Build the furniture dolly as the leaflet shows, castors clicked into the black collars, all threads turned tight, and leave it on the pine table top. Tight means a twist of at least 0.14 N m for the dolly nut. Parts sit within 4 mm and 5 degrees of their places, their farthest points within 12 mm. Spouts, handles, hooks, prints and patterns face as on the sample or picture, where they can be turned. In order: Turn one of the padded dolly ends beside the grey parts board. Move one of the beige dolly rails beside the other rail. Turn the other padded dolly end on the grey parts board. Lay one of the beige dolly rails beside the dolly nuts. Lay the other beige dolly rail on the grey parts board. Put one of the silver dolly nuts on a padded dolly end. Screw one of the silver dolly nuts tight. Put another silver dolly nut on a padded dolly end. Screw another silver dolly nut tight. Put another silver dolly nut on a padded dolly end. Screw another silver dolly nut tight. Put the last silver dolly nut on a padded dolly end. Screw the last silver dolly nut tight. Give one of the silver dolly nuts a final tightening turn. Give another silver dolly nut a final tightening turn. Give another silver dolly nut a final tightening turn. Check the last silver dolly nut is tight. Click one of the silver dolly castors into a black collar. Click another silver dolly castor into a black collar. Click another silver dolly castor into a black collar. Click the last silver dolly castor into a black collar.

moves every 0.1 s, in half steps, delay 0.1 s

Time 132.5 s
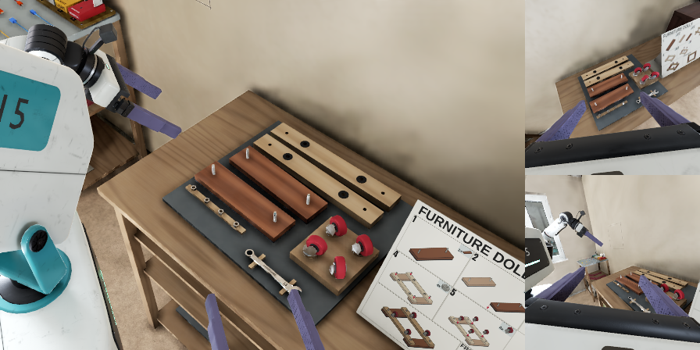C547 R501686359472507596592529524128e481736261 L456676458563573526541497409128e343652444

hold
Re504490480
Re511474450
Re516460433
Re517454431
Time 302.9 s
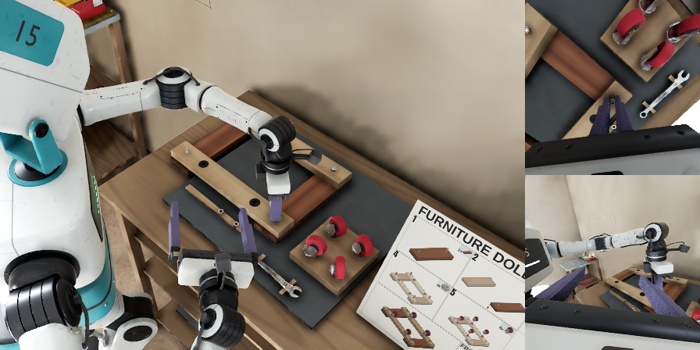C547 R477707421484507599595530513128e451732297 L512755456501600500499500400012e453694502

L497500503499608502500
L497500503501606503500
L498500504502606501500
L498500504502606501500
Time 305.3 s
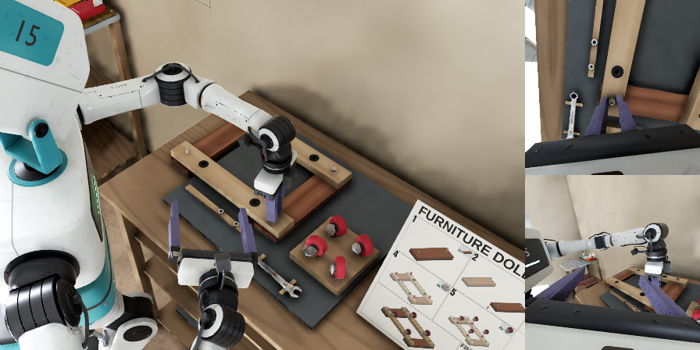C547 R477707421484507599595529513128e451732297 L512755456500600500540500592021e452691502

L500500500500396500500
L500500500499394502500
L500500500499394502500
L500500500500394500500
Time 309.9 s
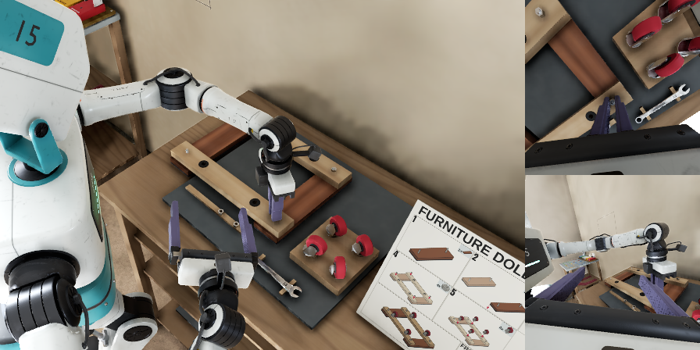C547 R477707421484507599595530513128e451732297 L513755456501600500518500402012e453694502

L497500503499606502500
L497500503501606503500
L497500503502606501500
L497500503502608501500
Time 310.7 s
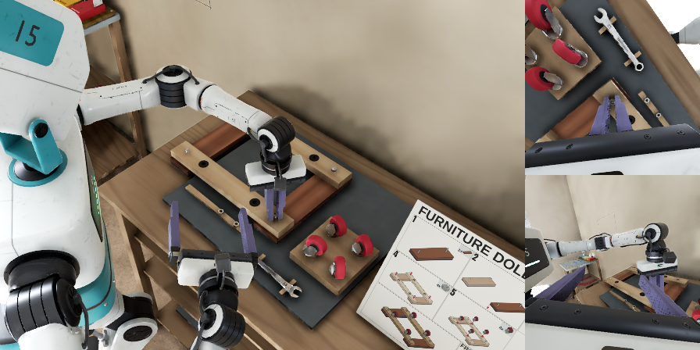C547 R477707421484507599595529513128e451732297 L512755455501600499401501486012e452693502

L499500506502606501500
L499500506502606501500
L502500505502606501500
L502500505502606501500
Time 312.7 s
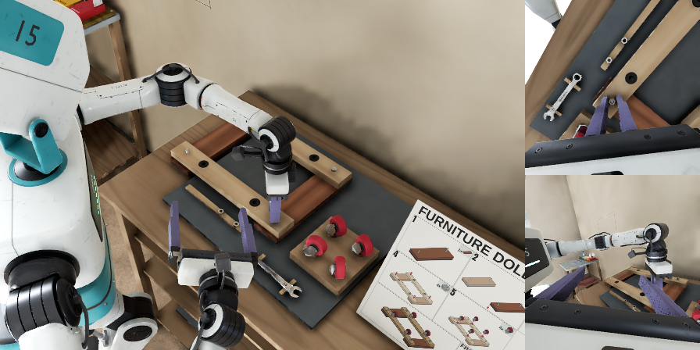C547 R477707421484507599595529513128e451732297 L512755456500600500484500599021e452691502

L500500500500394500500
L500500500500394500500
L500500500500392500500
L500500500500392500500
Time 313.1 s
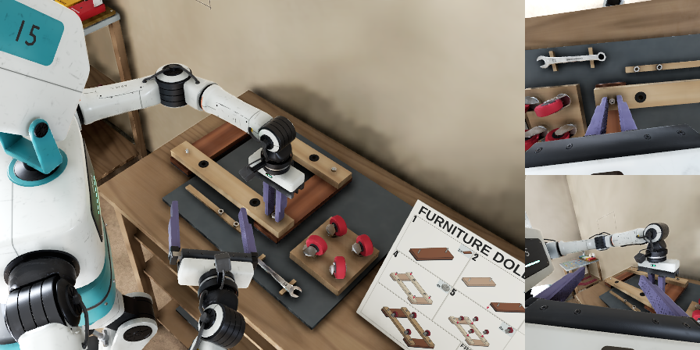C547 R477707421484507599595529513128e451732297 L512755456500600500418500558021e453692502

L500500500500394500500
L500500500498394499500
L500500500498394499500
L500500500500392500500
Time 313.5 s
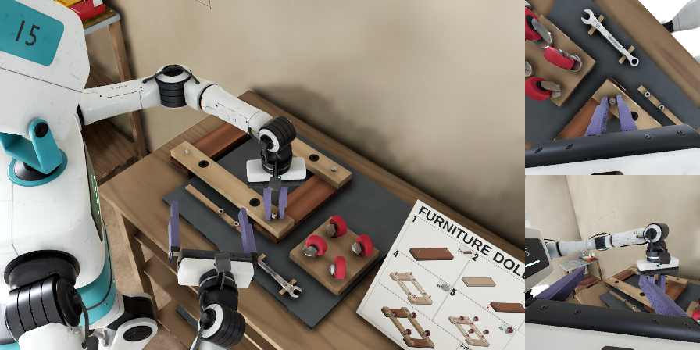C547 R477707421484507599595529513128e451732297 L512755456500600500402500481021e453692502

L500500500500392500500
L500500500500394500500
L500500500500394500500e501508498
L500500500500394500500
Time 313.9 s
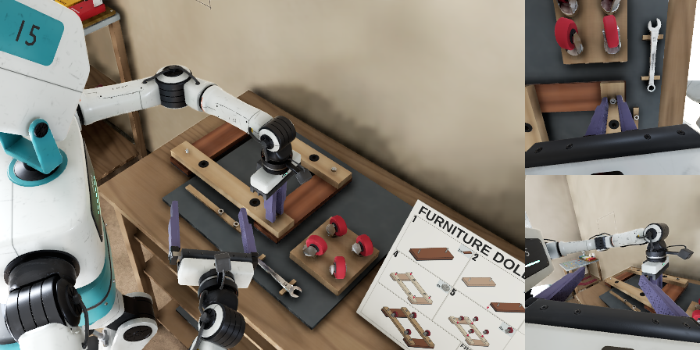C547 R477707421484507599595529513128e451732297 L512755456500600500446500416021e453693502

L500500500500394500500
L500500500500392500500
L500500500500392500500
L500500500500394500500
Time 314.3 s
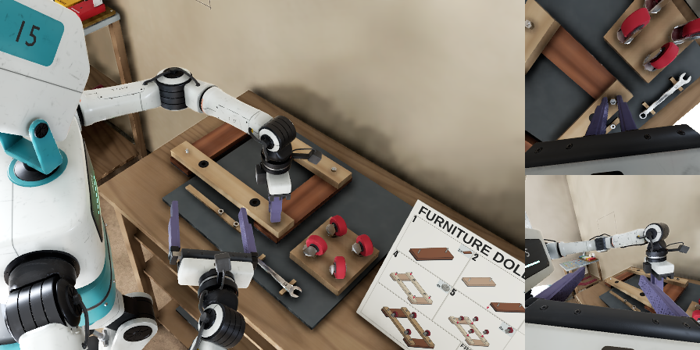C547 R477707421484507599595529513128e451732297 L512755456500600500523500403021e453694502

L500500500500394500500
L500500500500392500500
L500500500500392500500
L500500500500394500500
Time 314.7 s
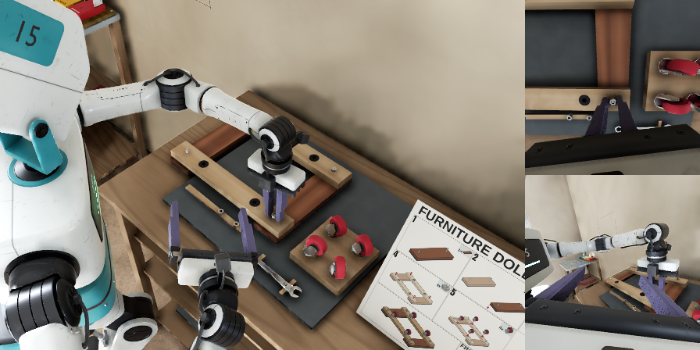C547 R477707421484507599595529513128e451732297 L512755456500600500586500450021e453695502

L500500500500402500500
L500500500500438500500
L500500500500478500500
hold
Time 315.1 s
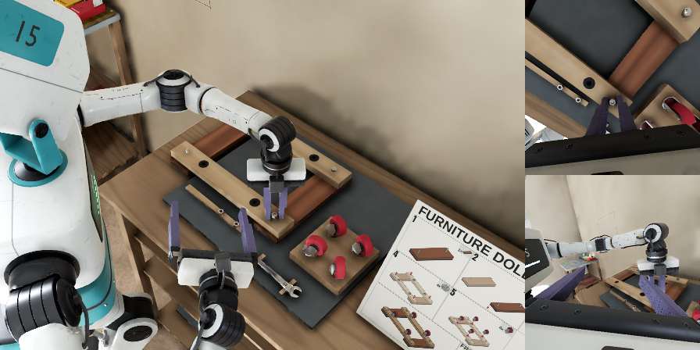C547 R477707421484507599595529513128e451732297 L512755456500600500600500505021e452695502

L500500500500500500495
hold
hold
L500500500500500500495
hold
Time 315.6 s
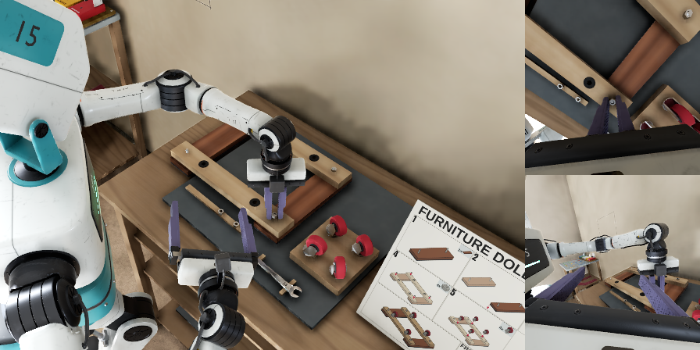C547 R477707421484507599595529513128e451732297 L512755456500600500600500505016e452695502

L500500500500500500496
hold
hold
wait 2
L500500500500546500500
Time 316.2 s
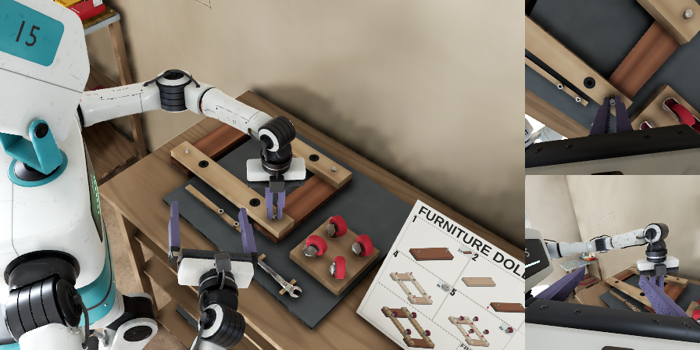C547 R477707421484507599595529513128e451732297 L512755456500600500600500505012e452695502

L500500500500590500500
L500500500500606500500
L498500499500606500500
L498500499500606500500
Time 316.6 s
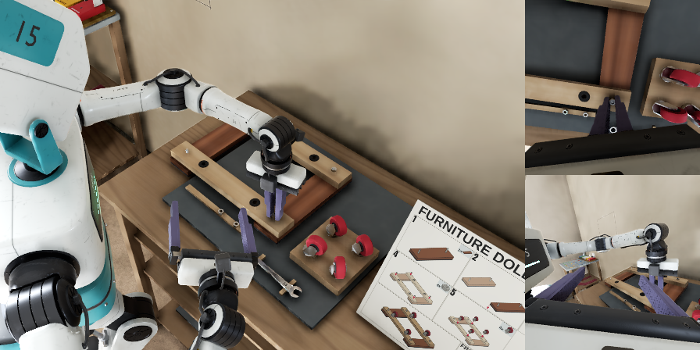C547 R477707421484507599595530513128e451732297 L512755456501600500584499445012e452695502

L498500499501608503500
L497500501501608503500
L497500501499606502500
L497500501500606500500
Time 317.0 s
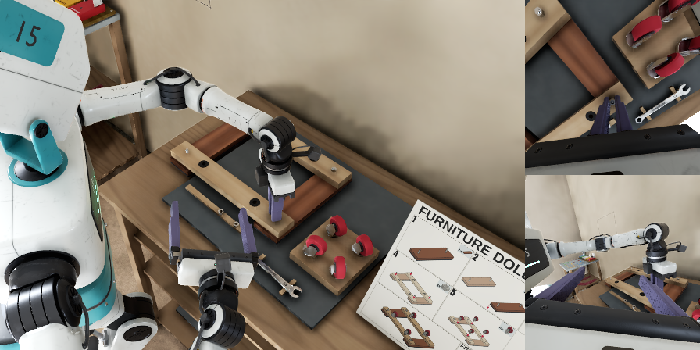C547 R478707421484507599595530513128e451732297 L512755456501600500518500402012e453694502

L497500501502606501500
L497500503502606501500
L497500503501608503500
L497500503501608503500
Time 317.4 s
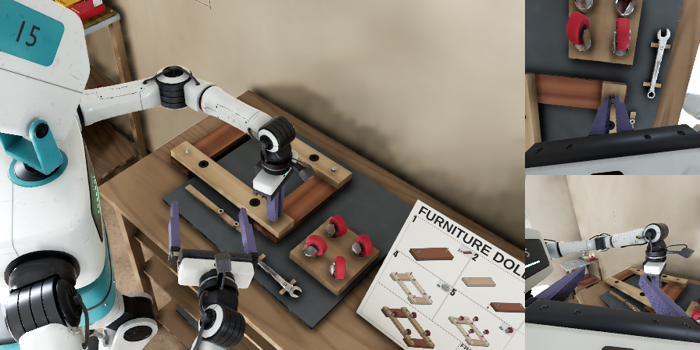C547 R477707421484507599595530513128e451732297 L512755456501600500442500419012e452693502

L498500504502606501500
L498500504502606501500
L498500504501606503500
L500500504501606503500
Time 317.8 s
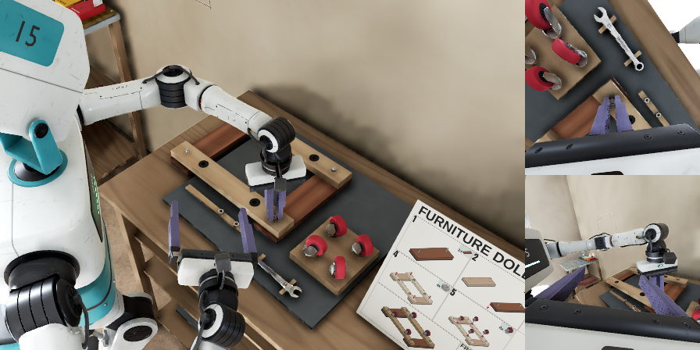C547 R477707421484507599595529513128e451732297 L512755456501600500401501486012e452693502

L500500504500606500500
L500500504500606500500
L500500504502608501500
L500500504502608501500
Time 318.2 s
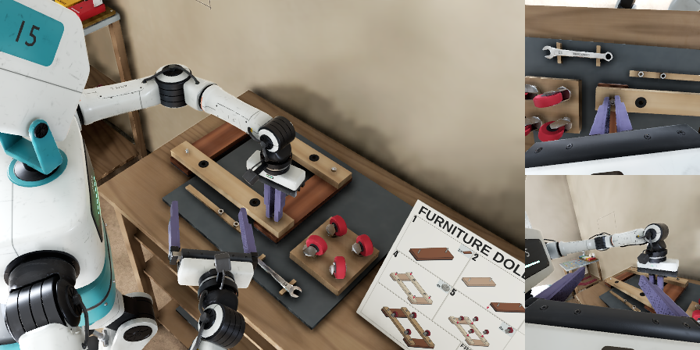C547 R477707421484507599595529513128e451732297 L512755456500600499421500561012e452692502

L503500503500606500500
L503500503500606500500
L503500503501606498500
L503500503501606498500
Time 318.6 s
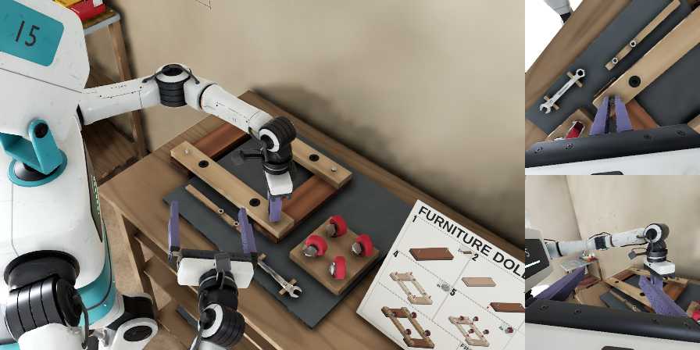C547 R477707421484507599595529513128e451732297 L512755456500600499490501599012e453692502

L504500502501600498510
L502500501500562500509
L502500501500522500500
hold
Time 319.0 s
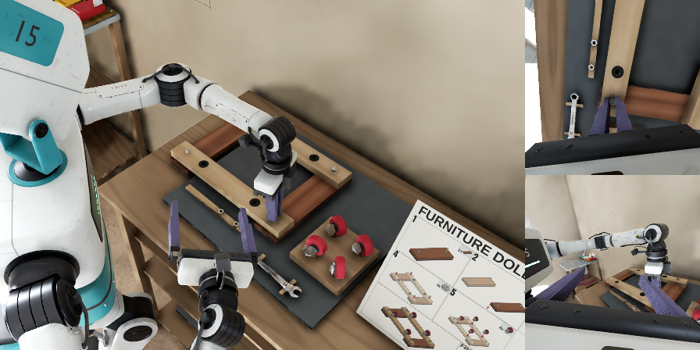C547 R477707421484507599595529513128e451732297 L512756456500600500546501589012e452692502

hold
hold
L500500500500492500500
L500500500500454500500
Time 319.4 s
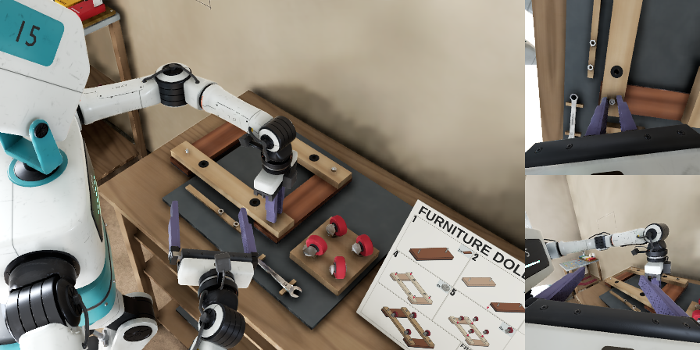C547 R477707421484507599595529513128e451732297 L512755456500600500546500589021e453691502

L500500500500414500500
L500500500500398500500
L500500500500394500500
L500500500500392500500
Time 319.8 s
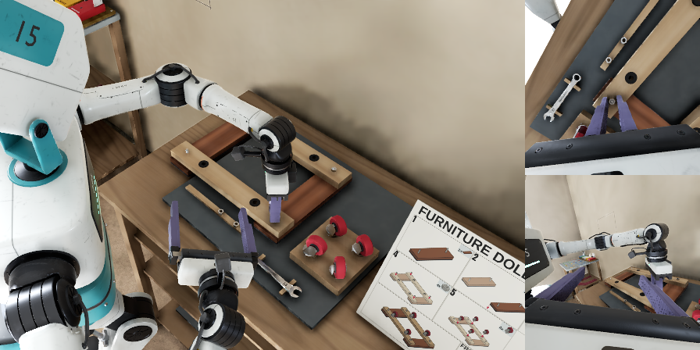C547 R477707421484507599595529513128e451732297 L512755456500600500485500599021e452692502

L500500500500394500500
L500500500500394500500
L500500500500392500500
L500500500500392500500
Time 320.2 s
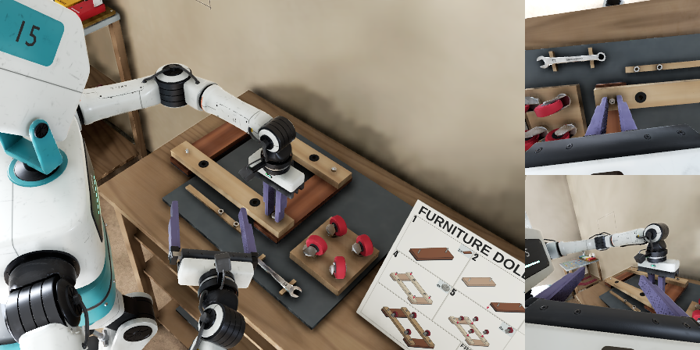C547 R477707421484507599595529513128e451732297 L512755456500600500418500558021e452692502

L500500500500394500500
L500500500500394500500
L500500500500394500500
L500500500498394499500
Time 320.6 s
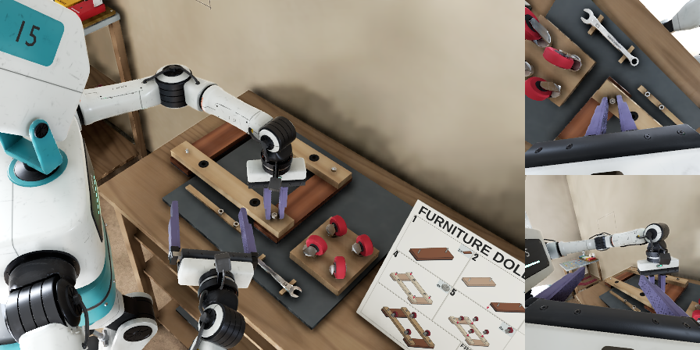C547 R477707421484507599595529513128e451732297 L512755456500600500402500481021e453692502

L500500500498392499500
L500500500500392500500
L500500500500394500500e501510498
L500500500500394500500
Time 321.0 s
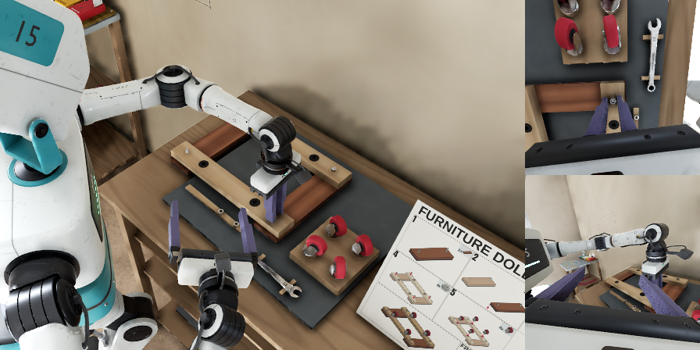C547 R477707421484507599595529513128e451732297 L512755456500600500446500416021e452693502

L500500500500394500500
L500500500500394500500
L500500500500392500500
L500500500500392500500
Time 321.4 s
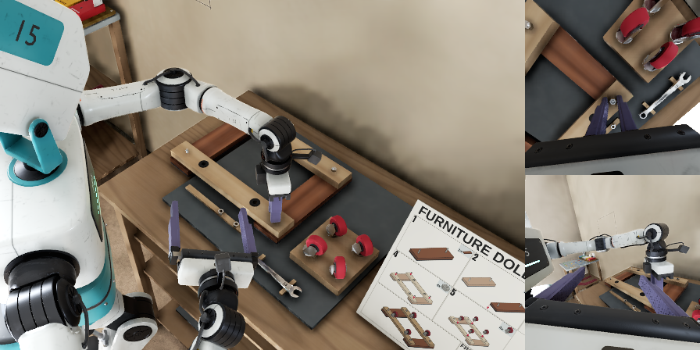C547 R477707421484507599595529513128e451732297 L512755456500600500523500403021e452694502

L500500500500394500500
L500500500500394500500
L500500500500394500500
L500500500500392500500
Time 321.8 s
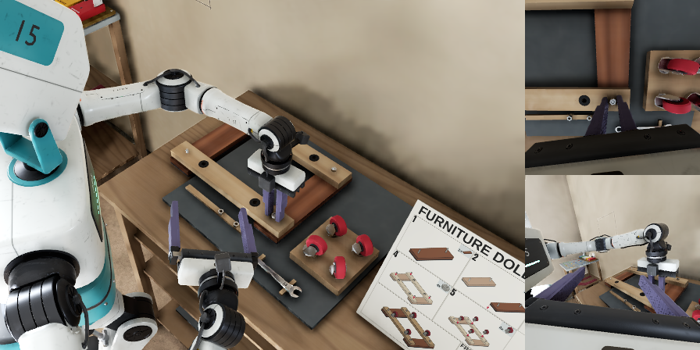C547 R477707421484507599595530513128e451732297 L512755456500600500586500449021e452695502

L498500499500400500500
L498500499500438500500
L500500500
hold
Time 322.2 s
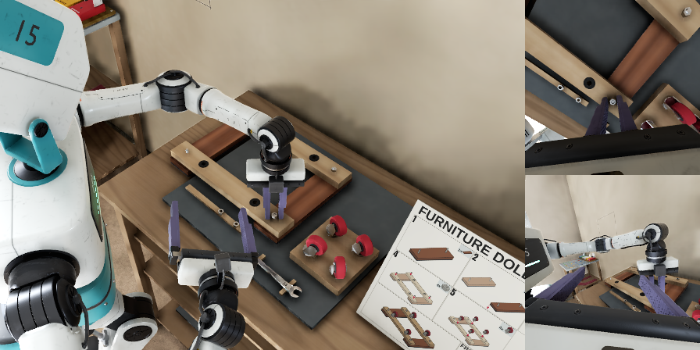C547 R477707421484507599595529513128e451732297 L512755456500600500600500504021e452696502

L500500500499500502495
hold
hold
hold
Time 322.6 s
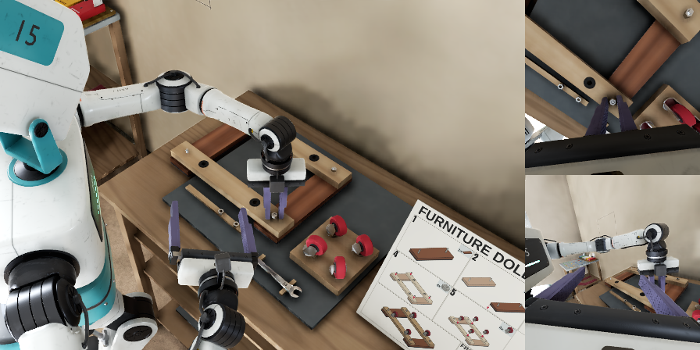C547 R477707421484507599595529513128e451732297 L512755456500600500600500505016e453696501

L500500500500500500495
hold
L500500500500500500496
hold
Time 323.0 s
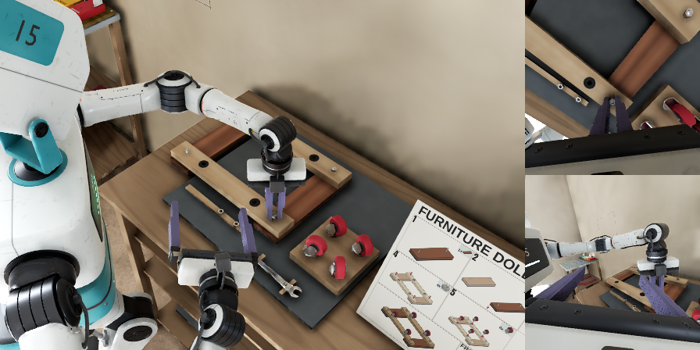C547 R477707421484507599595529513128e451732297 L512755456500600500600500505012e453696501

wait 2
L500500500500544500500
L500500500500590500500
L500500500500606500500
L500500500500606500500
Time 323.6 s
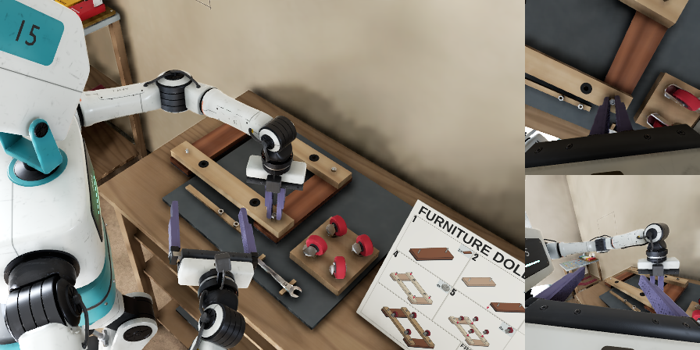C547 R477707421484507599595530513128e451732297 L512755456500600500596500472012e453695501

L498500499500606500500
L498500499500606500500
L497500501499608502500
L497500501499608502500
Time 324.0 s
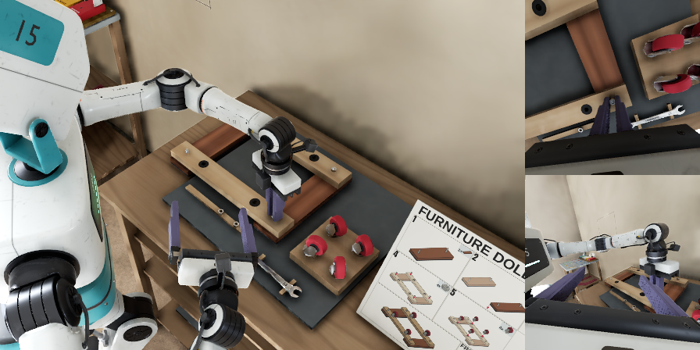C547 R477707421484507599595530513128e451732297 L512755456501600500547500412012e453694502

L497500501500606500500
L497500501500606500500
L497500501501606503500
L498500504501606503500
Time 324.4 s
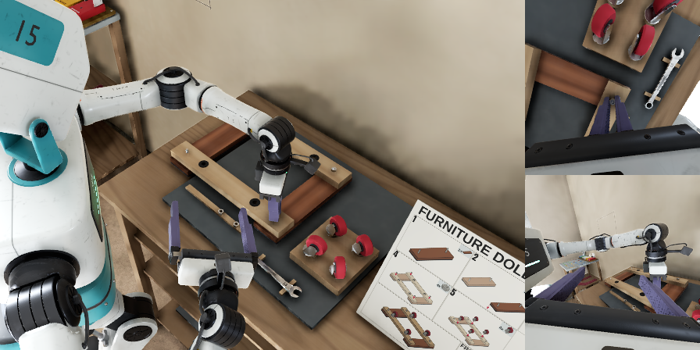C547 R477707421484507599595530513128e451732297 L512755456501600500469500405012e452694502

L498500504502606501500
L498500504500606500500
L498500504500606500500
L498500504502606501500
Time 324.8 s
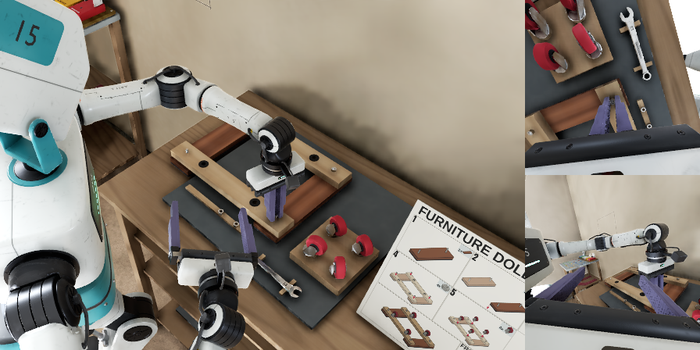C547 R477707421484507599595529513128e451732297 L512756456501600500410500456012e452693502

L500500504502608501500
L500500504501608503500
L500500504502606501500
L500500504502606501500
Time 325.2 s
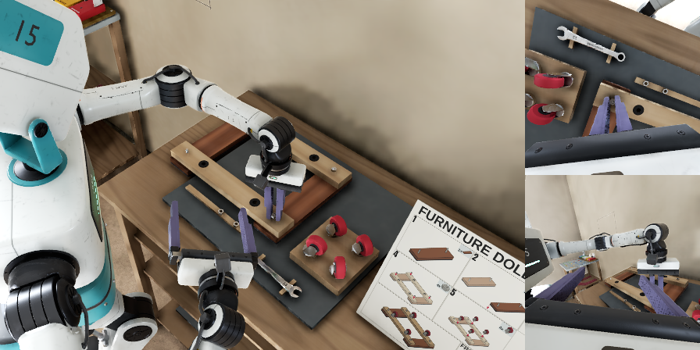C547 R477707421484507599595529513128e451732297 L512756456500600499406500535012e452692502

L500500504500606500500
L503500503500606500500
L503500503503606499500
L503500503503606499500
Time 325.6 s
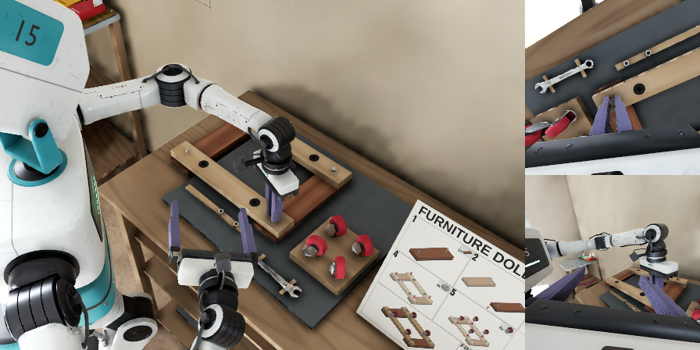C547 R477707421484507599595529513128e451732297 L512756456500600499460501592012e452692502

L503500503500606500500
L504500502500598500510
L502500501501562498509
hold
